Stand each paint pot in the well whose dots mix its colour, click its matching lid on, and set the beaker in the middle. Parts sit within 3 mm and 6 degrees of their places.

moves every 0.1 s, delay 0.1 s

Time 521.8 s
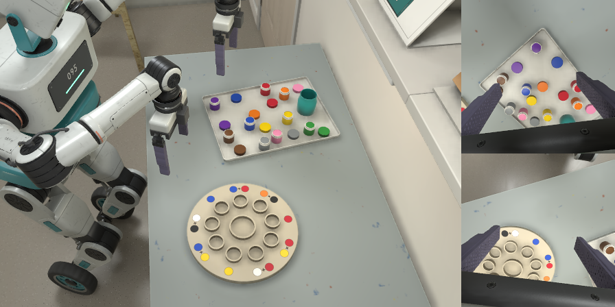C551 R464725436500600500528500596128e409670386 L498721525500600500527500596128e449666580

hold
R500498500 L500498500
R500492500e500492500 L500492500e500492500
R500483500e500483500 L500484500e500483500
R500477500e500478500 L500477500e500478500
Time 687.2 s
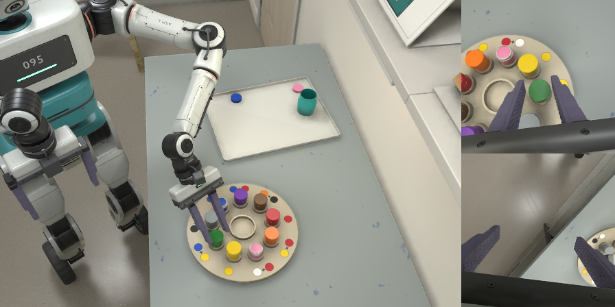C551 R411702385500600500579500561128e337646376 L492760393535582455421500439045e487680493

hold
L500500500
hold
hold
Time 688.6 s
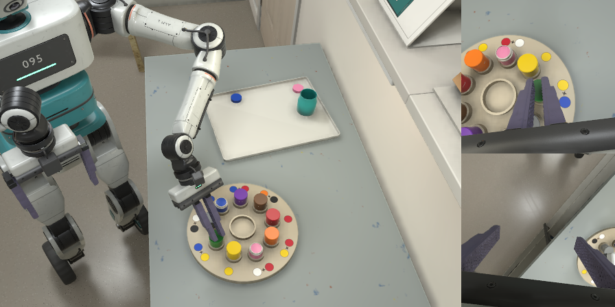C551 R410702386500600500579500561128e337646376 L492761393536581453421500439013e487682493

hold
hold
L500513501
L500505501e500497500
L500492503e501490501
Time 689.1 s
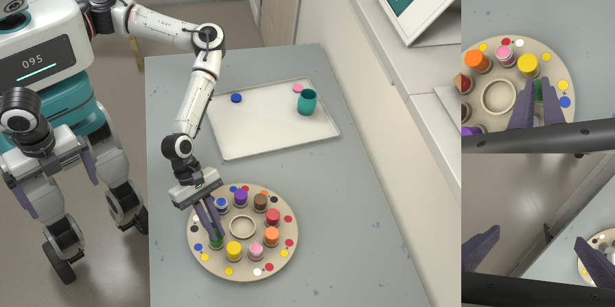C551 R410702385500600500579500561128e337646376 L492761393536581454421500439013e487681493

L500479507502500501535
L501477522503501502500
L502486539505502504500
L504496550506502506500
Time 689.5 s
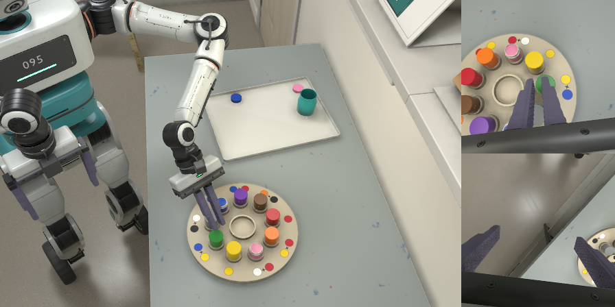C551 R410702385500600500579500561128e337646376 L492754400533584457420501440013e488677497

L504502554507502506500
L504505556508503506500
Re500500500 L504505556508503506500e500495544
L504505556508502505500e498496545
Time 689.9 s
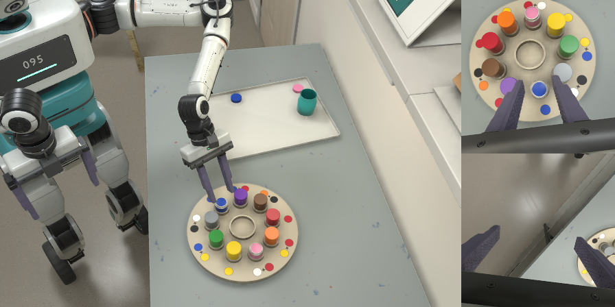C551 R411702385500600500579500561128e337646376 L495754424524590465418500443048e492674517

Re500498501 L504506557508502505500e495499543
L504506557508502506500e492499543
L504505556508502506500
L504505556508502505500
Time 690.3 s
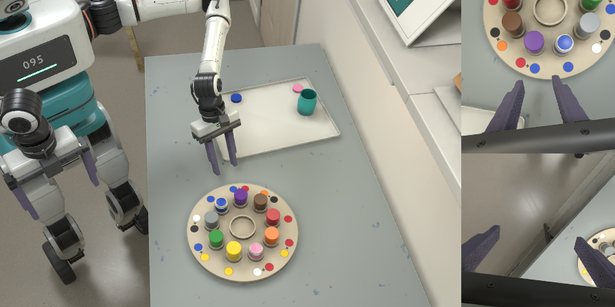C551 R411702385500600500579500561128e337646377 L497756452515596476416500446048e489674541

L504506556509502505500
L505505556509502505500
L505504556508502505500
L504505557508502505500
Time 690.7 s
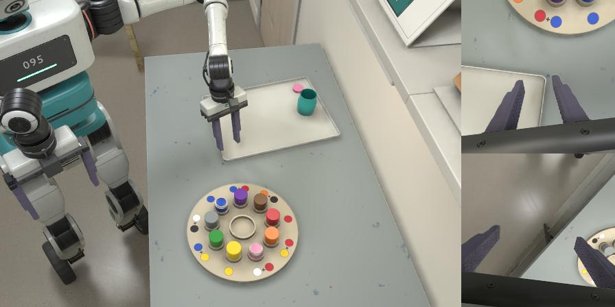C551 R411702385500600500579500561128e337646377 L499758474508599486414500448048e484676554

L504506557509503505500
L505505556509503504500
L504505556508502504500
L504505556508502504500
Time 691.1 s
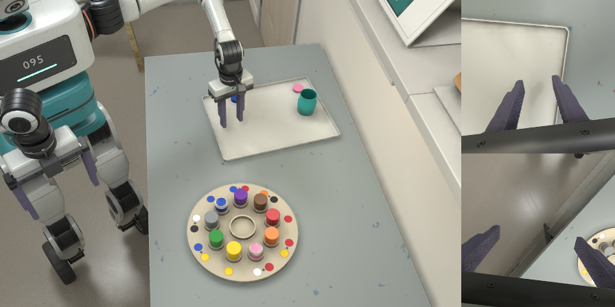C551 R411702385500600500579500561128e337646377 L502761502500600499412500452048e473679570

L505505556509502505500
L505505556509502505500e484505514
L504505555509502504500
L504509551508502503500
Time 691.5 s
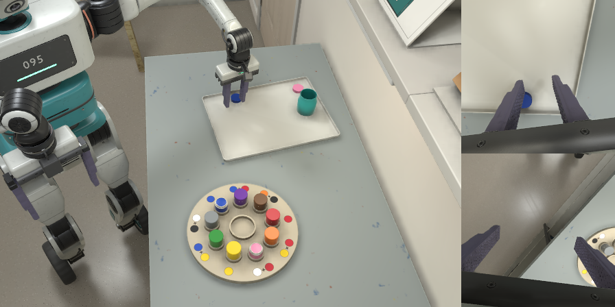C551 R411702385500600500579500561128e337645377 L504763526494599512411500455048e465680578

L503514544507502503500
L502519528505501502500
L501522513
L501519503
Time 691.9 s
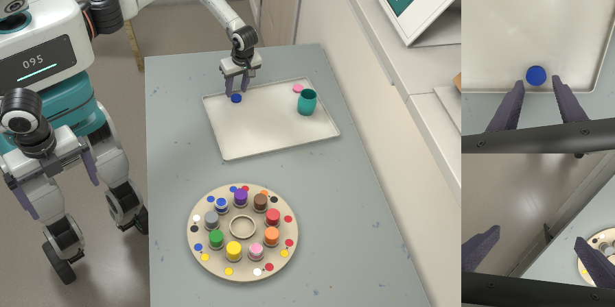C551 R411702385500600500579500561128e337645377 L505771540491598519410500457048e464679579

L501512500
L500505500
hold
hold
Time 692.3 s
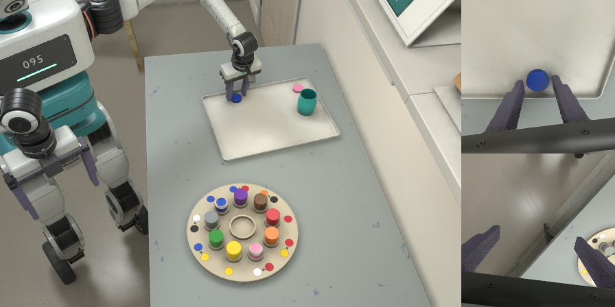C551 R411702385500600500579500561128e337645377 L506774540491598519410500457048e465679578

L500500499
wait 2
L500502500
L500505500500500500485
hold
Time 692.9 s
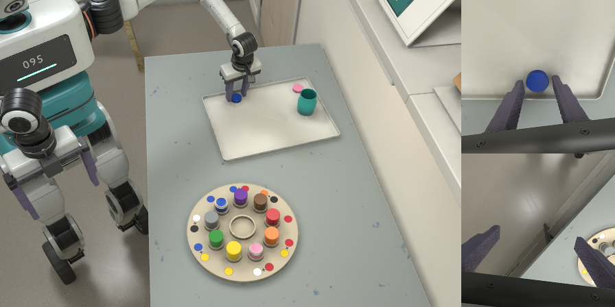C551 R411702385500600500579500561128e337645377 L505775540491598519410500457048e465679578

hold
hold
hold
hold
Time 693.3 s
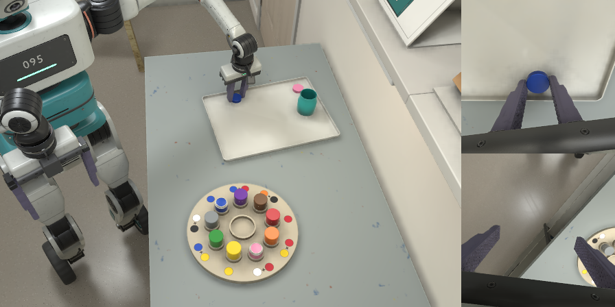C551 R411702385500600500579500561128e337645377 L505775540491598519410500457038e465679578

hold
L500500500500500500493
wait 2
L500494500500500500504
L500487499
L500480494e497504502
L499476487
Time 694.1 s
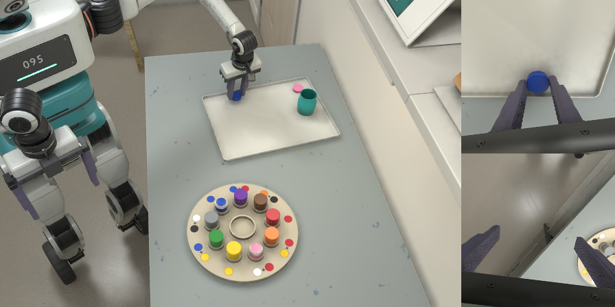C551 R411702385500600500579500561128e337645377 L505771539491598519410500457038e464679579

L498480475
L496488462
L496493454
L496494450
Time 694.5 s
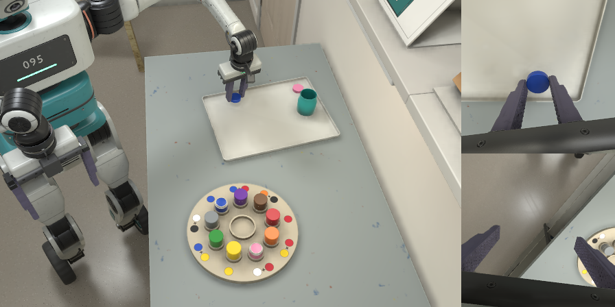C551 R411702385500600500579500561128e337645377 L504764526491598519410501457038e468679575

L496494449
L496495448
L496495448
L495495449
